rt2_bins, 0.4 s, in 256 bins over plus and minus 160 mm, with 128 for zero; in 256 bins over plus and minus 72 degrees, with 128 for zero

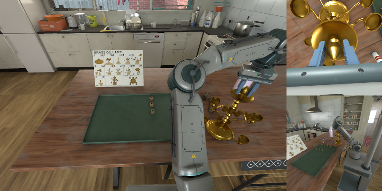R 451 -313 1183, 1 0 -100, 40 92 0, 34. Base. Camera 8 149 1542, 76 0 -65, -1 -100 0

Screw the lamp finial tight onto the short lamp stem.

0 128 128 128 128 128 130 164 128 128 128
